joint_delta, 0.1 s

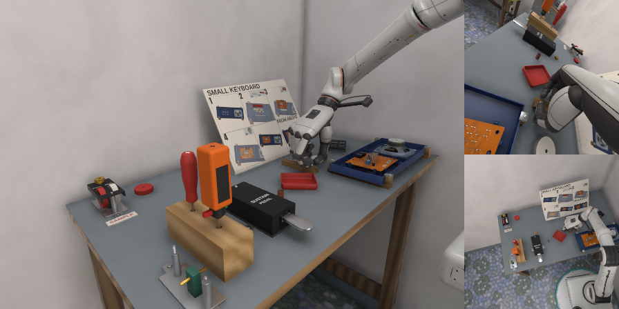R joints 7 25 101 22 75 -136, 587 70 20, 0 1 -100, 9 100 1, 5, tips 25 47 154, 25 86 156, 9 62 106, -14 57 94, -30 55 85. Torso joints 441. Camera 55 762 364, 77 -55 -33, -59 -80 -4

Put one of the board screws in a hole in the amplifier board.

R500500500500500500495t500505500i501495500m500501500r499500500l501500500
